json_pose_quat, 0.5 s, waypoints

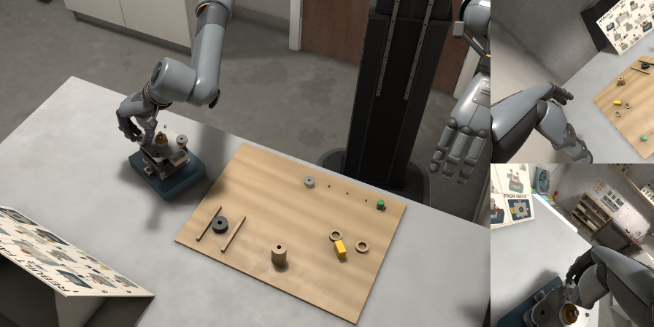R 431 -575 118, 0 0 -100, -23 -97 0, 16, tips 16 29 123, 25 63 125, 6 61 123, -13 42 57. L 521 61 316, 0 0 -100, -93 36 0, 96, tips 17 13 122, 29 -106 123, 6 -107 125, -18 -107 121. Base. Camera 1204 -132 1038, -62 -16 -77, -21 98 -3
{"right": {"position": [0.431, -0.575, 0.118], "rotation": [0.002, -0.993, 0.114, 0.000], "gripper": 0.016, "thumb": [0.016, 0.029, 0.123], "index": [0.025, 0.063, 0.125], "middle": [0.006, 0.061, 0.123], "ring": [-0.013, 0.042, 0.057]}, "left": {"position": [0.521, 0.061, 0.316], "rotation": [0.000, -0.564, 0.826, -0.001], "gripper": 0.096, "thumb": [0.017, 0.013, 0.122], "index": [0.029, -0.106, 0.123], "middle": [0.006, -0.107, 0.125], "ring": [-0.018, -0.107, 0.121]}, "base": [0.000, 0.000, 0.000]}

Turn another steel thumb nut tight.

{"right": {"position": [0.431, -0.574, 0.118], "rotation": [0.000, -0.980, 0.197, 0.005], "gripper": 0.021, "thumb": [0.015, 0.026, 0.123], "index": [0.025, 0.065, 0.125], "middle": [0.006, 0.063, 0.123]}}
